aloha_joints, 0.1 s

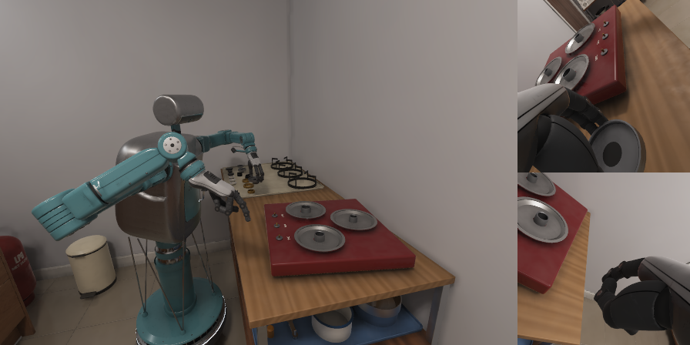R joints 124 102 -81 130 -97 85 -144, 403 -440 232, 0 0 -100, 99 -17 0, 0, tips 32 78 95, 29 110 121, 5 40 64. L joints 102 75 -84 134 91 -57 3, 422 209 132, -1 1 -100, -56 83 1, 70, tips 15 -4 125, 21 -88 126, 4 -88 126. Torso joints 195. Base. Camera 557 -1001 529, -9 95 -29, 100 8 -5
[1.773, 1.311, -1.469, 2.333, 1.585, -0.992, 0.051, 0.72, 0.015, -0.004, 0.125, 0.021, -0.088, 0.126, 0.004, -0.088, 0.126, 2.164, 1.782, -1.416, 2.265, -1.695, 1.487, -2.511, 0.00, 0.032, 0.078, 0.095, 0.029, 0.110, 0.121, 0.005, 0.040, 0.064, 0.195, 0.000, 0.000, 0.000]

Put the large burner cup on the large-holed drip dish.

[1.827, 1.112, -1.513, 2.229, 1.498, -0.994, 0.213, 0.57, 0.016, -0.020, 0.125, 0.020, -0.078, 0.125, 0.004, -0.083, 0.125, 2.164, 1.783, -1.416, 2.265, -1.693, 1.487, -2.511, 0.00, 0.032, 0.078, 0.095, 0.029, 0.110, 0.121, 0.005, 0.040, 0.064, 0.195, 0.000, 0.000, 0.000]
